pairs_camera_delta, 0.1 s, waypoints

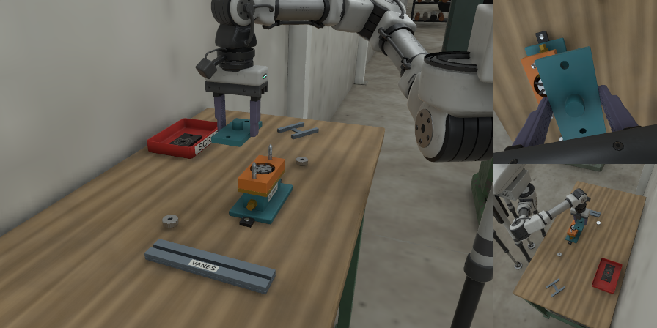R -17 -72 784, 1 90 43, -92 -16 36, 60. Base. Camera 1316, -2 -90 -43

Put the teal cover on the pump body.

position x=+45 y=+7 z=-15 rotation rx=+0.0 ry=-0.5 rz=-0.5 grip=-10 | base forward=+0 left=+0 turn_left=+0.0
